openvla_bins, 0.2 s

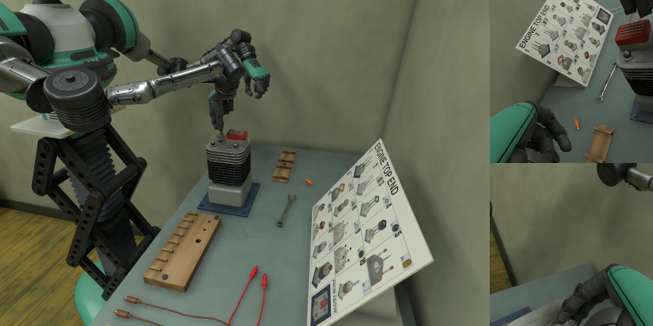R -77 -112 851, 4 86 51, -34 -47 82, 2, tips 15 38 125, 24 54 125, 7 57 126, -10 43 56, -22 42 51. L 34 -239 1036, 1 86 51, -56 -42 72, 10, tips 18 -29 106, 18 -64 108, 7 -44 74, -10 -40 66, -21 -39 59. Base. Camera 582, -1 -87 -49

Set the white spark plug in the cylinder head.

128 128 129 128 128 128 0 128 128 128 128 128 128 128 128 128 128 128 128 128 128 128 128 128 128 128 128 128 27 128 128 128 128 128 128 128 128 128 128 128 128 128 128 128 128 128 128
